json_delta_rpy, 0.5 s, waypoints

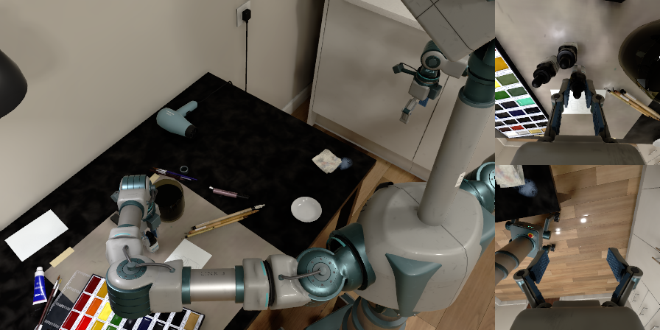R 419 -398 203, -1 1 -100, 30 -95 -1, 96. L 466 464 71, -1 1 -100, 44 -90 -1, 25. Camera -254 540 1197, 56 -30 -77, -47 -88 0

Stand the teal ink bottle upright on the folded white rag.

{"right": {"position": {"x": 0.2, "y": 0.2, "z": 0.1}}, "left": {"position": {"x": 0.1, "y": 0.8, "z": 19.3}, "grip": 0.12}}
